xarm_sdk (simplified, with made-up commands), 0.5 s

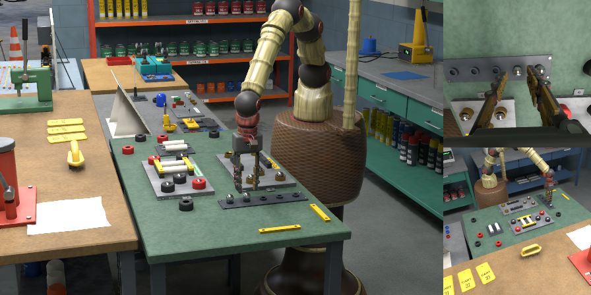R 488 460 60, -1 -1 -100, 100 -5 -1, 44. Base. Camera 1176 2330 832, -29 -91 -31, -95 31 0
arm.set_servo_cartesian([488.3, 460.2, 59.6, -179.6, 0.4, 87.0])
arm.set_gripper_position(281)
base.move(0.0, 0.0, 0.0)

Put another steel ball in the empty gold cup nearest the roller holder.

arm.set_servo_cartesian([488.5, 460.8, 34.5, -179.9, 0.4, 87.0])
arm.set_gripper_position(204)
